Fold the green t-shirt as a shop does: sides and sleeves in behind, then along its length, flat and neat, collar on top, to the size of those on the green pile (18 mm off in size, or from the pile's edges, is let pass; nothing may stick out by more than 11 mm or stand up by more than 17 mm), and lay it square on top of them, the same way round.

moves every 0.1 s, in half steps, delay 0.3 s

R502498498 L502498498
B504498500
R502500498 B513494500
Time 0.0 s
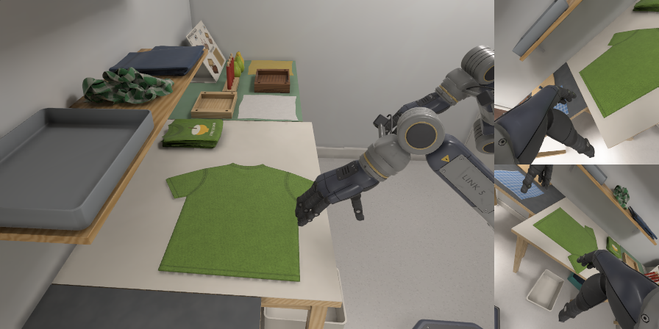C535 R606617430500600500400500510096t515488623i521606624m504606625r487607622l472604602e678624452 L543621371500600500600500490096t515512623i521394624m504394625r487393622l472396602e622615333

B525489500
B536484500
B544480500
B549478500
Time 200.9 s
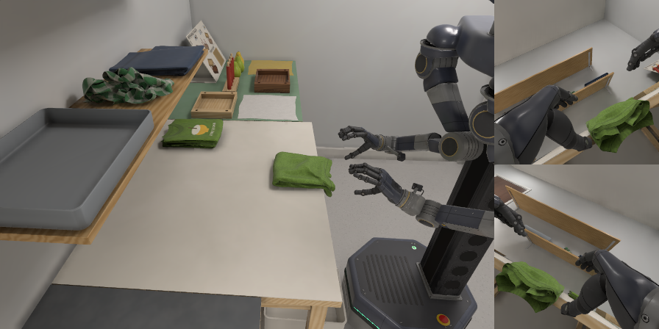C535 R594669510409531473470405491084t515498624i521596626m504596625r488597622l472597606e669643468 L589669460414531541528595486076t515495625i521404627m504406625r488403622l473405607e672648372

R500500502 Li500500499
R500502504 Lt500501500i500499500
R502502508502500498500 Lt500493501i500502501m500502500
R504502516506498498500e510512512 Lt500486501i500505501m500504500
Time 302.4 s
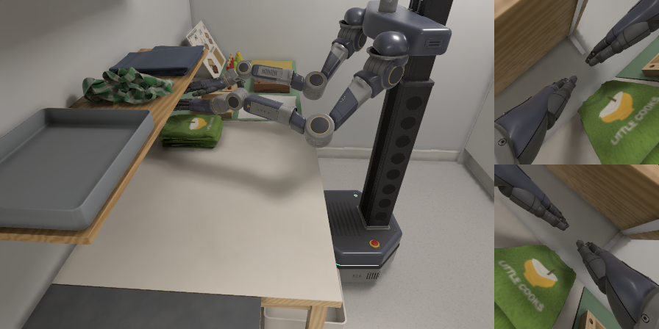C535 R452650572452587489416451477030t555604574i527644596m504654602r482645598l460623585e572632571 L449650535455587517581549467030t555396575i527356597m505346602r482355598l460377585e560633479

R522484502 L522484498
R518490502500498498500 L518488498498502500500
R512492502 L512492500e500492492
hold
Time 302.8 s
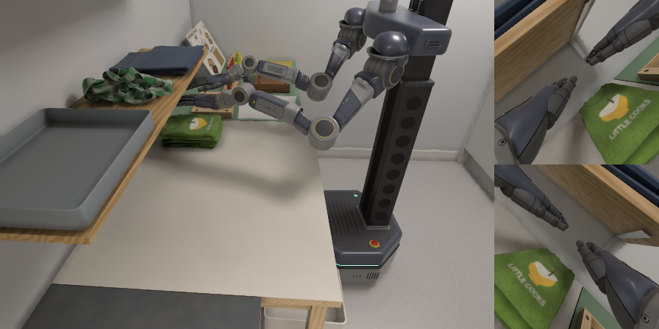C535 R459645572452587489416451476030t555604574i527644596m504654602r482645598l460623585e577632567 L455645534455588518581548466030t555396575i527356597m505346601r482355598l460377585e563634475

hold
hold
hold
hold
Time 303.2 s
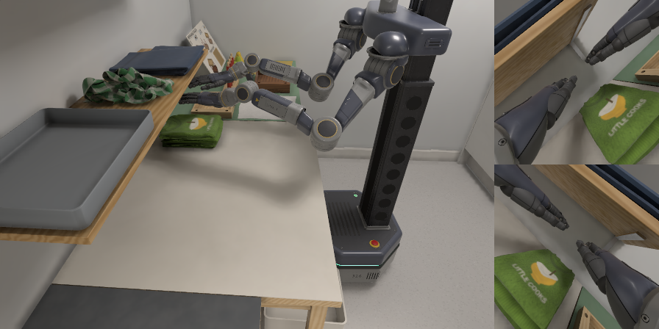C535 R461644572453588488416452475030t555604574i527644596m504654602r482645598l460623585e577632567 L457644534455588517581548465030t555396575i527356597m505346601r482355598l460377585e564633474

L500500502
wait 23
Rt501499501i500498502m500498502
Rt500495507i501494507m500478517r500491509l500498502
Rt496488513i502482516m500422521r503445524l502479515
Rt488482516i502477518m501393483r507402499l511435514
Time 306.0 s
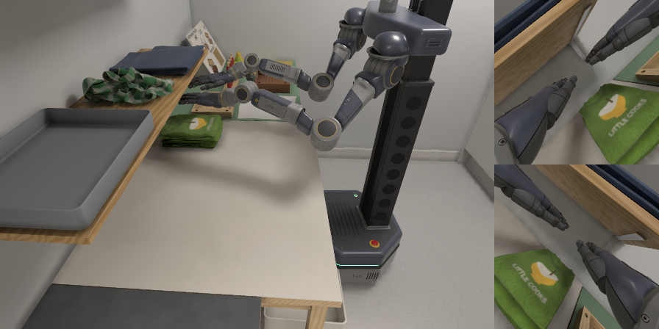C535 R461644572453588488416452475030t555604574i527644596m504654602r482645598l460623585e577632567 L457644534456588517581548465030t555396575i527356597m505346601r482355598l460377585e563633474

Rt478481512i501475516m501418444r507410455l517419479
Rt483487507m501466447r505452442l514443453
Rt490495501i500491505l508482458
Rt498497501m500500493l502500483
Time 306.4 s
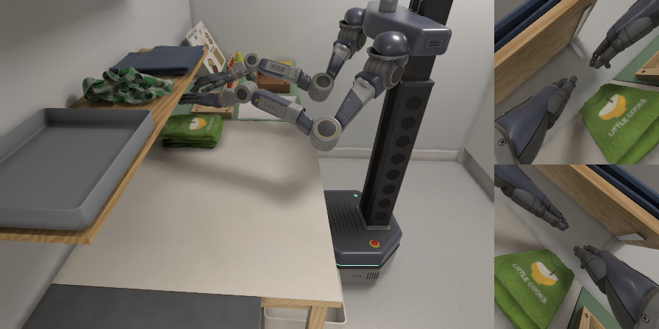C535 R461644572453588488416452475000t550592588i528627612m504573621r485585621l465594602e577632567 L457644534456588517581548465030t555396575i527356597m505346601r482355598l460377585e563633474

Rt500497501m500501495r500501494l501501496
R502504502 L502502502
R502516502t500498500l500500499e498516500 L502514502e498516500
R502532502e496534500 L502532502e498536500
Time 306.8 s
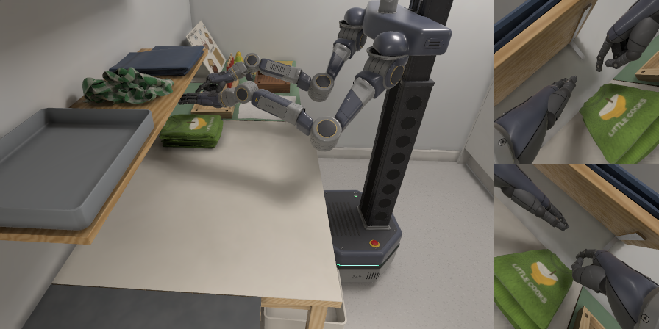C535 R461644572453588488416452475000t533581593i529611621m505539568r490537563l478538556e577632567 L457644534456588517581548465030t555396575i527356597m505346601r482355598l460377585e563633474

R502544502e498546502 L502546502e500546502
R502550502e500548504 L502550502e502546502
R502548502e500544504 L504548502e502544502
R502540502e498540502 L502538502e500540502
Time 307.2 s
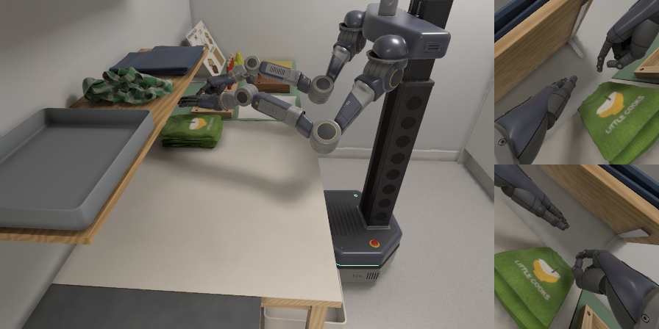C535 R461648572453588488416452475000t533578594i529610621m505540564r490538559l478538555e577636567 L457648534456588517581548465030t555396575i527356597m505346602r482355598l460377585e563637474

R502532502e496536500 L502530502e496536500
R502522502e496530498 L502520502e494530500
Le496514500
L502498502
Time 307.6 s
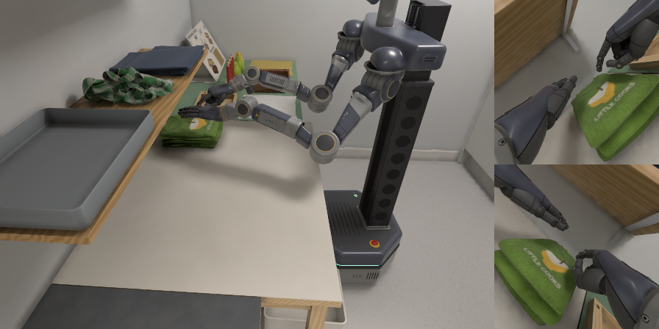C535 R461659572453588488416452475000t533578594i529610621m505540564r490538559l478538555e578647567 L457660534456588517581548465030t555396575i527356597m505346601r482355598l460377585e564649474

hold
hold
hold
R496498506
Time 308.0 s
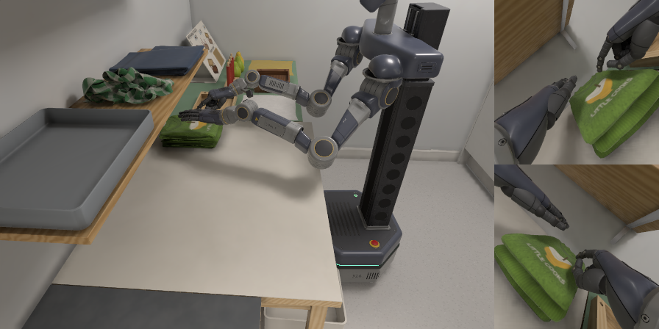C535 R460661572453587488416452475000t533578594i529610621m505540564r490538559l478538555e577649567 L457661534455588517581548465030t555396575i527356597m505346601r482355598l460377585e563650474

R488496514
R478492520498498500500
R472492526
R464492529498498502500
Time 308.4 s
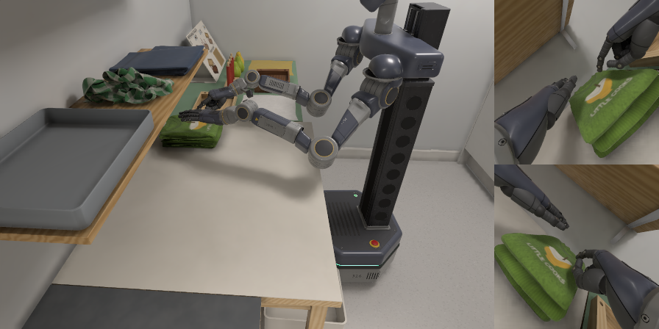C535 R460661572453588488416452475000t533578594i529610621m505540564r490538559l478538555e577649567 L457662534456588517581548465030t555396575i527356597m505346601r482355598l460377585e563650474

R460492531498498502500
R458494531498498500500
R458496529498498500500
R458496527498498502500e459474535
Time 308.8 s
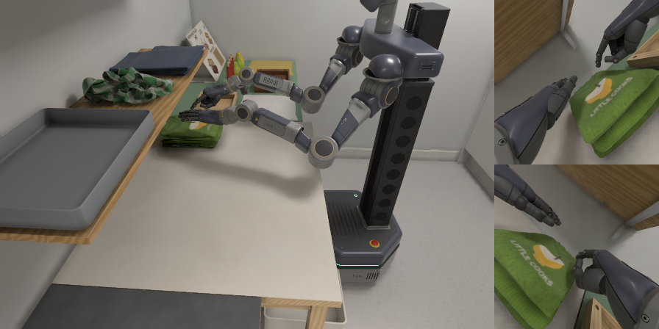C535 R453660577453587487416451474000t533578594i529610621m505540564r490538559l478538555e570647571 L457662534456588517581548465030t555396575i527356597m505346601r482355598l460377585e563650474

R460498523498498502500
R460500521500496502500
R458504521500496502500
R458512521
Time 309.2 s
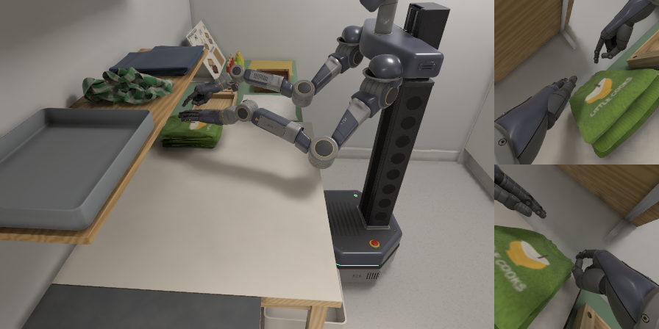C535 R444659583453587485417451474000t533578594i529610621m505540564r490538559l478538555e561642579 L457662534456588517581548465030t555396575i527356597m505346601r482355598l460377585e563650474

R458520517498498502500
R464524515498496502500
R470522514
R478518510
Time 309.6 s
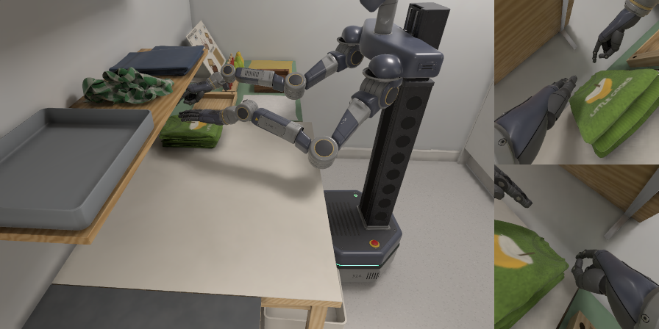C535 R434661588453587484418451472000t533578594i529610621m505540564r490538559l478538555e553637589 L457662534456588517581548465030t555396575i527356597m505346601r482355598l460377585e563650474

R486510506
R496504502
hold
hold
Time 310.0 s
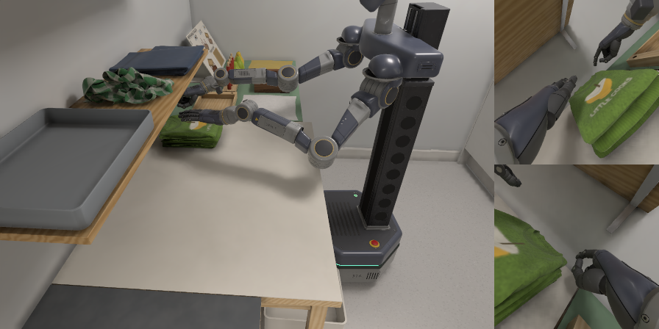C535 R426666590453587482419450471000t533578594i529610621m505540564r490538559l478538555e548633601 L457662534456588517581548465030t555396575i527356597m505346601r482355598l460377585e563650474

R506498500500498500500
hold
R504498502
hold
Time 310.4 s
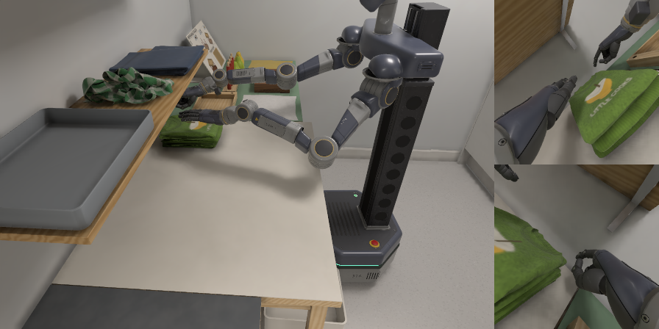C535 R425667590453587482419450470000t533578594i529610621m505540564r490538559l478538555e547632604 L457662534456588517581548465030t555396575i527356597m505346601r482355598l460377585e563650474

hold
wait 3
R506496502
hold
R506498500
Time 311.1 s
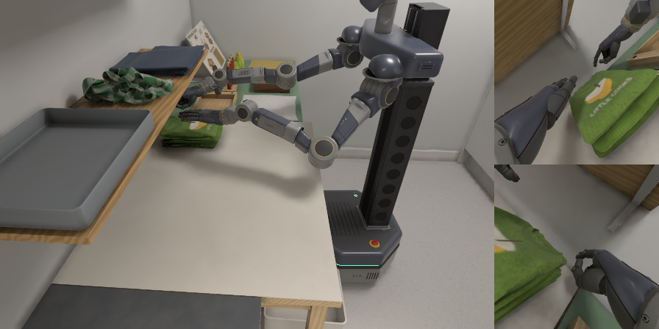C535 R425667590453587482419450470000t533578594i529610621m505540564r490538559l478538555e546632604 L457662534456588517581548465030t555396575i527356597m505346601r482355598l460377585e563650474

hold
hold
R504500502
R504502502
R504504502
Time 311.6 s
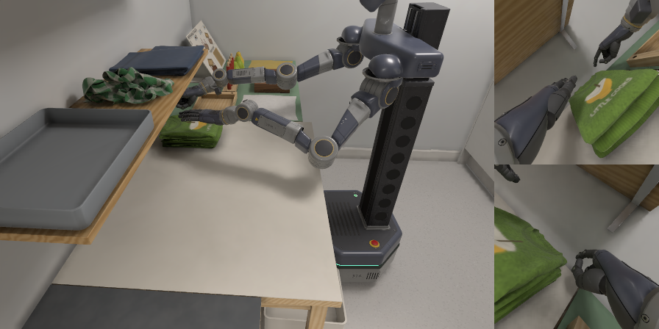C535 R425666590453587482419450470000t533578594i529610621m505540564r490538559l478538555e547632603 L457662534456588517581548465030t555396575i527356597m505346601r482355598l460377585e563650474

R506508502
R506510502
R504510500
R504510502
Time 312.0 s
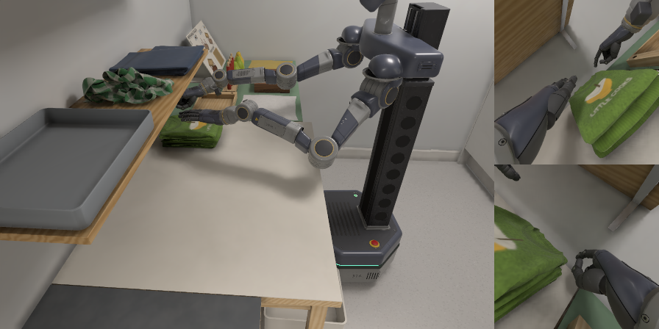C535 R425667590453587482419450470000t533578594i529610621m505540564r490538559l478538555e547632604 L457662534456588517581548465030t555396575i527356597m505346601r482355598l460377585e563650474

R504508504
R506510502
R506510502
R506510502
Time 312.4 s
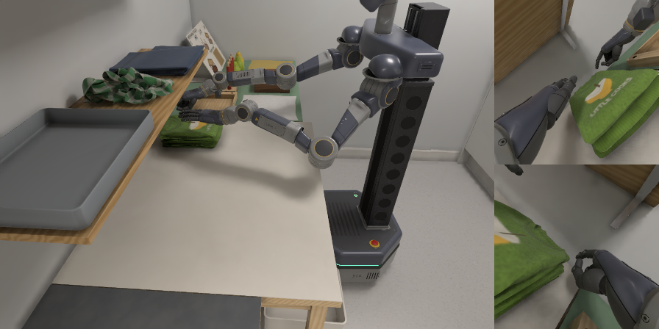C535 R425670591453587482419450470000t533578594i529610621m505540564r490538559l478538555e546633605 L457662534456588517581548465030t555396575i527356597m505346602r482355598l460377585e563650474

R504508502
R504508500
R504506502
R506504502
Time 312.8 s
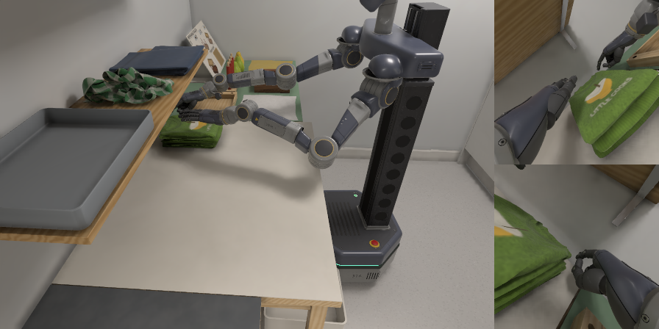C535 R425673591453587482419450470000t533578594i529610621m505540564r490538559l478538555e546634606 L457662534456588517581548465030t555396575i527356597m505346601r482355598l460377585e563650474

R506500502
hold
hold
hold
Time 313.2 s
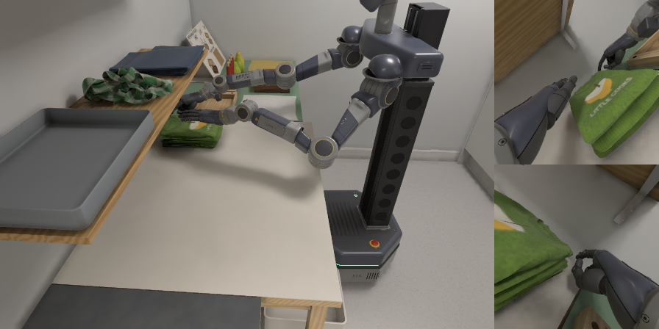C535 R425674591453587482419450470000t533578594i529610621m505540564r490538559l478538555e546633608 L457662534456588517581548465030t555396575i527356597m505346601r482355598l460377585e563650474

R506498500
R506498498502500502500
R506498496
R506498496
R506498496
R508500494
R508500494
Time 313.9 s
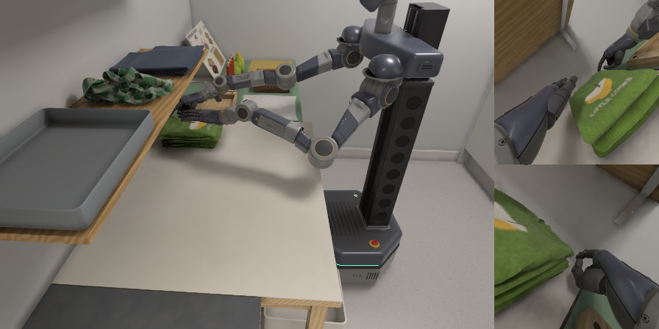C535 R425674590453586483419450469000t533578594i529610621m505540564r490538559l478538555e546634607 L457662534456588517581548465030t555396575i527356597m505346601r482355598l460377585e563650474

R508498492
R508496494
R508498494
R508498494
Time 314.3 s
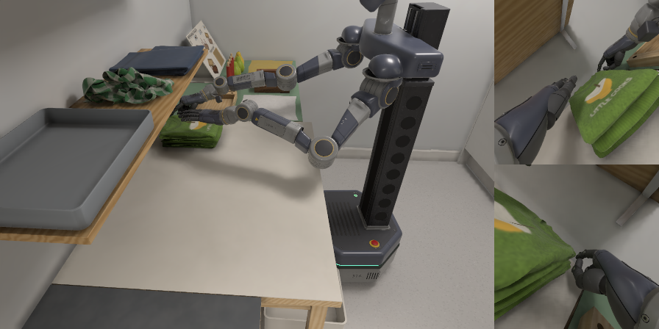C535 R425675589453586483419450469000t533578594i529610621m505540564r490538559l478538555e547635606 L457662534456588517581548465030t555396575i527356597m505346601r482355598l460377585e563650474

R510498492
R510498492
R510498494
R510498494
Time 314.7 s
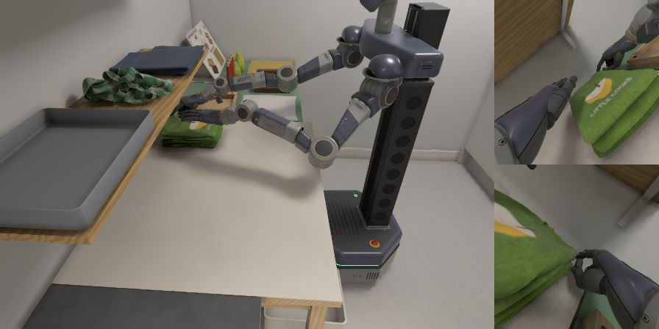C535 R426675587453586483419450470000t533578594i529610621m505540564r490538559l478538555e548635603 L457662534456588517581548465030t555396575i527356597m505346601r482355598l460377585e563650474

R510500494t500500501
R508500496
R506500496
R506498498
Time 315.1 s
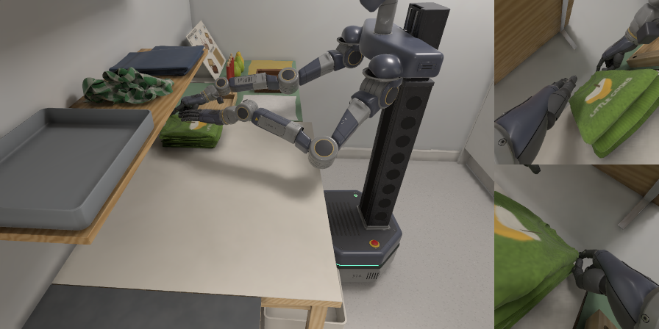C535 R427675586453586483419450470000t533578594i529610621m505540564r490538559l478538555e549637600 L457662534456588517581548465030t555396575i527356597m505346601r482355598l460377585e563650474

hold
Rt500499501
hold
hold
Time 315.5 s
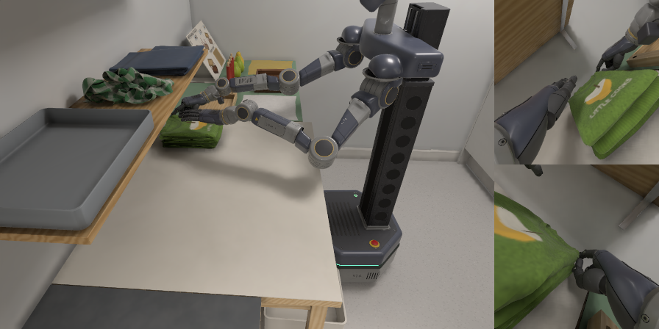C535 R428675585453586483419450470000t532579594i529610621m505540564r490538559l478538555e549637599 L457662534456588517581548465030t555396575i527356597m505346601r482355598l460377585e563650474

R502500504
R500500508
R500498512
R498496516
R496496518500502500500
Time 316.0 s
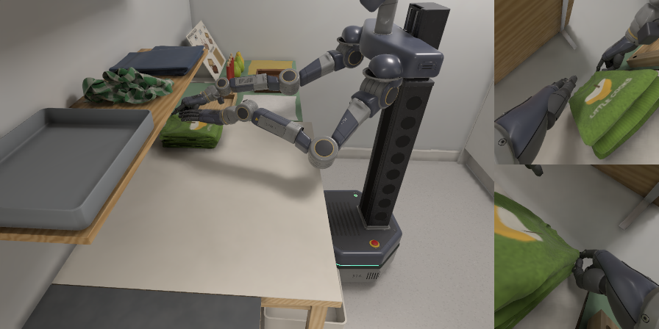C535 R428675585453586483419450470000t532578595i529610621m505540564r490538559l478538555e549637600 L457662534456588517581548465030t555396575i527356597m505346601r482355598l460377585e563650474

R496496520
R498494514
R500494510
R502492504
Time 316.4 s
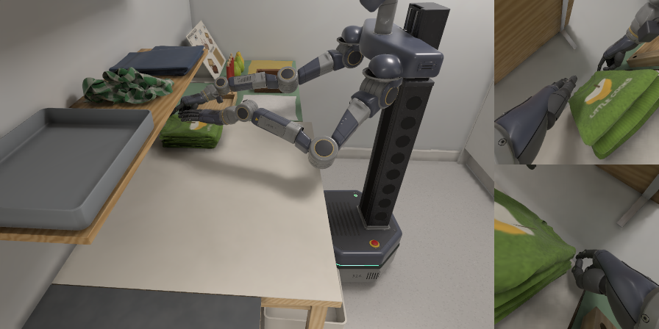C535 R426675588453587483419450470000t532578595i529610621m505540564r490538559l478538555e548636602 L457662534456588517581548465030t555396575i527356597m505346601r482355598l460377585e563650474

R504486504
R504480504
R504476502
R504474502
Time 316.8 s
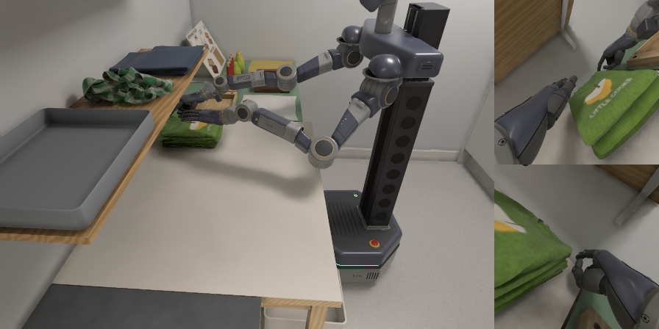C535 R425674590453587483419450470000t532578595i529610621m505540564r490538559l478538555e547635605 L457662534456588517581548465030t555396575i527356597m505346601r482355598l460377585e563650474

R504476500
R504480502
R504484502
hold
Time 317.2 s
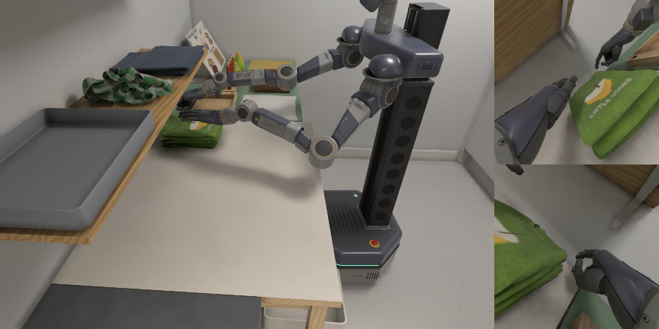C535 R425668590453586483419450470000t532578595i529610621m505540564r490538559l478538555e547633604 L457662534456588517581548465030t555396575i527356597m505346601r482355598l460377585e563650474

R506494502
hold
R504498500
hold
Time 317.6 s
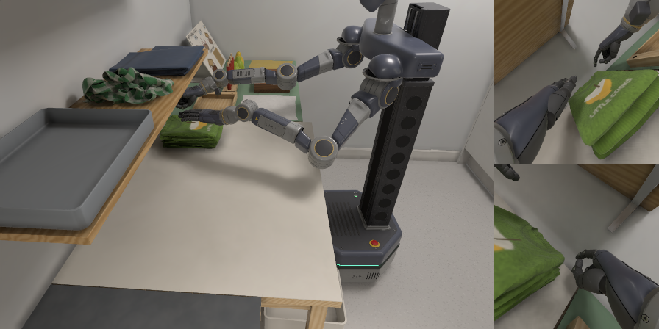C535 R425667590453587483419450470000t532578595i529610621m505540564r490538559l478538555e547633603 L457662534456588517581548465030t555396575i527356597m505346601r482355598l460377585e563650474

hold
hold
R510490500 L502494500
R516480498 L502490500502500500500
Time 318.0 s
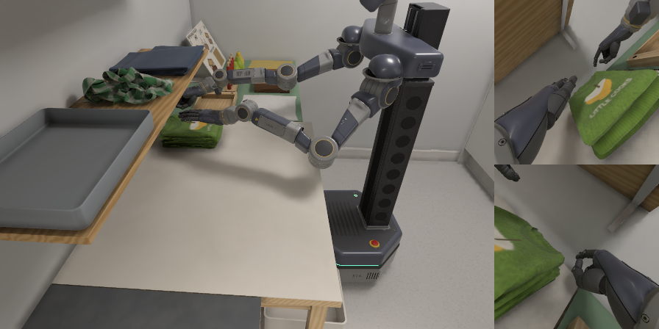C535 R425666590453587483419450470000t532578595i529610621m505540564r490538559l478538555e547633603 L457662534456588517581548465030t555396575i527356597m505346601r482355598l460377585e563650474

R522472496500502498500e510500466 L504486500
R528464494500504498500 L504482502
R534458490498504500500 L502476502500502500500
R538458489500504500500 L502474502500502498500
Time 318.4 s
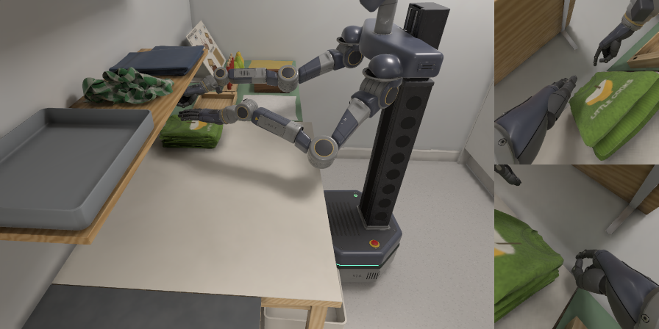C535 R427664590453587483419450470000t532578595i529610621m505540564r490538559l478538555e548634600 L457661534456588518581548466030t555396575i527356597m505346602r482355598l460377585e563650474

R540460489500504498500 L502476500
R542466487500506498500 L502476500
R544470485500506498500 L502474500
R544470481500504498500 L504474502
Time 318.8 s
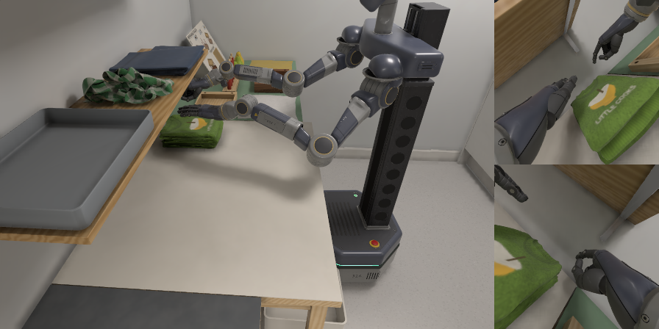C535 R435654587453587485417450473000t532578595i529610621m505540564r490538559l478538555e554636587 L457655534457588519581547465030t555396575i527356597m505346602r482355598l460377585e562647474

R546472479500504498500e529500458 L504476502
R548476475500506498500 L504476502
R548478473500506498500 L504476500e494482496
R550480471502504498500 L504476500
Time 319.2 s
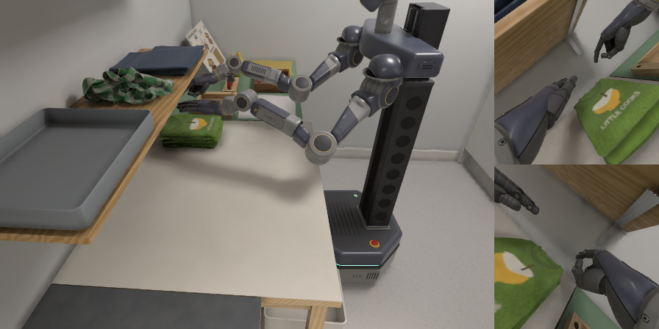C535 R443649584453587486416451476000t532578595i529610621m505540564r490538559l478538555e559638580 L457651534457588519581547465030t555396575i527356597m505346601r482355598l460377585e561645473

R546484473502504498500 L504478500
R542490475500504498500 L504480502
R532494482 L502486502
R522496488500502498500 L502490502
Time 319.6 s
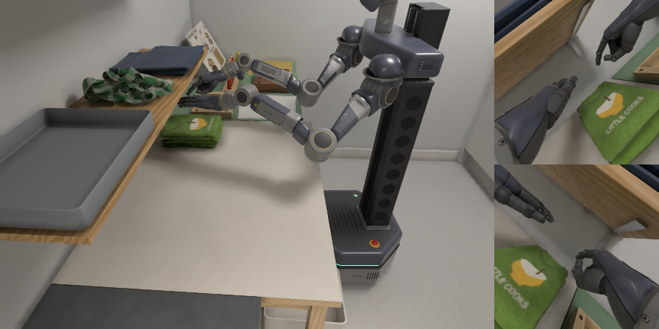C535 R454644577454588489415452479000t532578595i529610621m505540564r490538559l478538555e567639570 L457646533457588519581547465030t555396575i527356597m505346601r482355598l460377585e560642472

R512498494
L502496502
hold
hold
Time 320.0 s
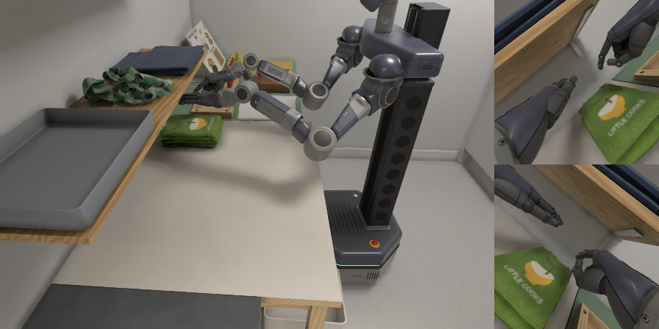C535 R459643574454588490414453481000t532578595i529610621m505540564r490538559l478538555e573640566 L457644533457588519581547465030t555396575i527356597m505346601r482355598l460377585e559641472

hold
hold
hold
R500498502
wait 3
Li500502502m500502502
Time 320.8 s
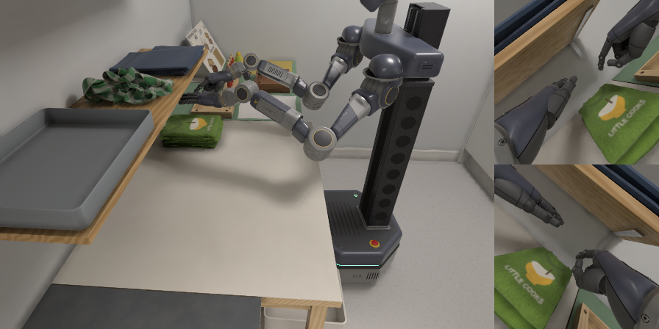C535 R459643574455588490414453481000t532578595i529610621m505540564r490538559l478538555e573640566 L457644533457588519581547465030t555396575i527356597m505346601r482355598l460377585e559641472

Lt500505506i501508508m500520516r501509509l500501502
Lt496512513i502518516m500576522r503555524l502520514
Lt489518517i502524518m501606485r506598500l511565514
Lt478519513i502519513m501584447r507590455l517582479
Lt482513507i501511506m501536447r510548442l513558454
Lt490505500i500509504r502509462l508520461
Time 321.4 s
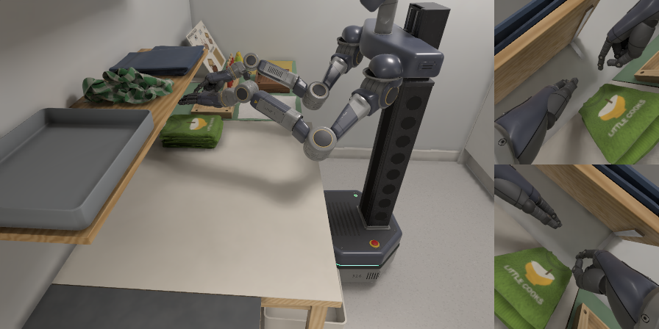C535 R459643574455588490414453481000t532578595i529610621m505540564r490538559l478538555e573640566 L457644533457588519581547465016t554401582i528365606m505377622r484373612l460382591e559641472

Lt497503501i499507503m500500493r499501490l503501485
Lt500503502m500499494r499499494l501499495
L500500498t501503501l501499496
L494502494r500499497
